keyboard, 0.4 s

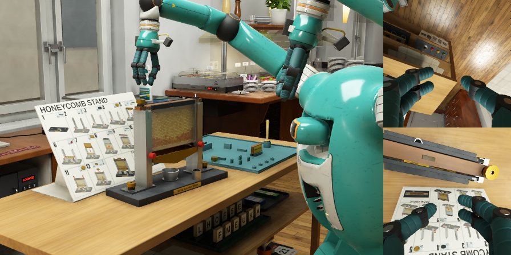R -138 147 1504, -7 99 -12, -47 -14 -87, 30, tips 0 -24 145, 12 23 147, -12 23 147. L 184 115 957, -27 96 3, -20 -3 -98, 38, tips 0 28 146, 12 -27 146, -12 -27 147. Base. Camera 480, 0 19 98, 100 0 0

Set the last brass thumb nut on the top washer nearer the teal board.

R> x1 B 18 14 -12.4
